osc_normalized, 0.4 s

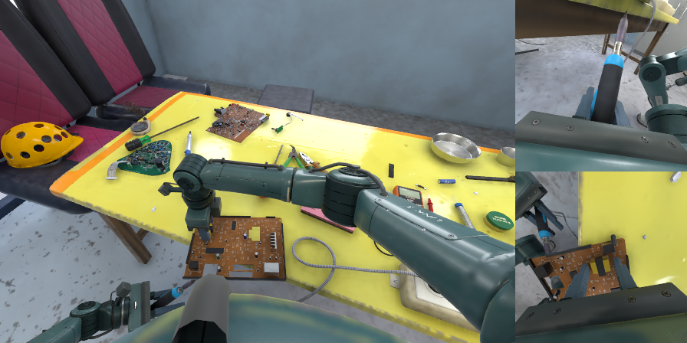R 459 61 622, 0 1 -100, 98 -19 0, 44. L 347 164 466, 16 -93 -34, -99 -16 -1, 26. Base. Head -10 45. Camera 110 -14 1165, 70 -12 -71, -17 -99 0

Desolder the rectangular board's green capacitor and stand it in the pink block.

[-0.031, -0.008, 0.170, 0.000, 0.000, -0.148, 0.57, -0.195, -0.190, 0.017, 0.000, 0.000, 0.000, 0.99, 0.000, 0.000, 0.000, 0.000, 0.000]
